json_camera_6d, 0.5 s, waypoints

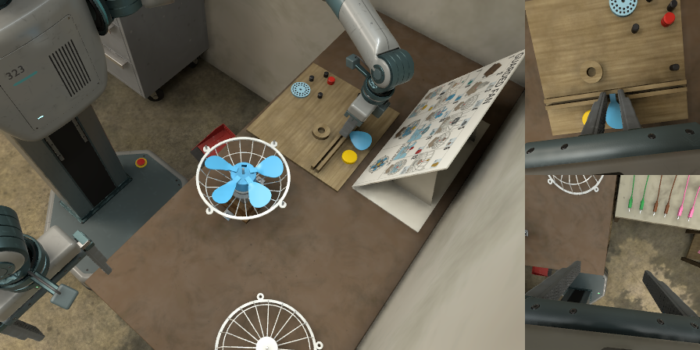R -315 203 697, -3 49 87, -63 67 -40, 128. L 227 -124 1122, -17 38 91, 62 -68 40, 23. Base. Camera 952, 3 -49 -87
{"right": {"position": [-0.315, 0.203, 0.697], "rotation": [0.775, 0.562, -0.288, -0.631, 0.666, -0.398], "gripper": 0.128}, "left": {"position": [0.227, -0.124, 1.122], "rotation": [-0.765, -0.632, 0.120, 0.621, -0.676, 0.396], "gripper": 0.023}, "base": [0.000, 0.000, 0.000]}

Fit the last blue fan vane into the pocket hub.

{"right": {"position": [-0.316, 0.203, 0.696], "rotation": [0.776, 0.562, -0.287, -0.630, 0.666, -0.399], "gripper": 0.128}, "left": {"position": [0.227, -0.123, 1.125], "rotation": [-0.760, -0.637, 0.129, 0.628, -0.667, 0.401], "gripper": 0.017}, "base": [0.000, 0.000, 0.000]}
